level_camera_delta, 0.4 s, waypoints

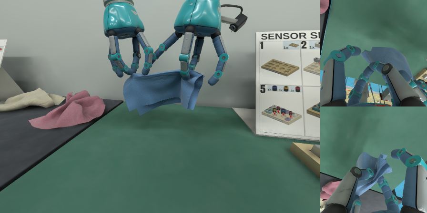R 59 36 268, -11 99 3, -50 -3 -86, 0, tips 0 -1 120, 50 0 123, 0 11 121, -98 0 107. L -66 33 305, 12 99 -3, 47 -3 88, 0, tips 0 -2 121, 40 0 123, 0 -9 118, -35 0 123. Base. Head 0 22. Camera 978, 0 38 93, 100 0 0

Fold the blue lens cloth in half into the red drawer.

R500490496500503498500t500507495i500500500m500489495r500500499 L500490498501501502500t500483485i500500500m500520485r500500500 B500500500 E500501
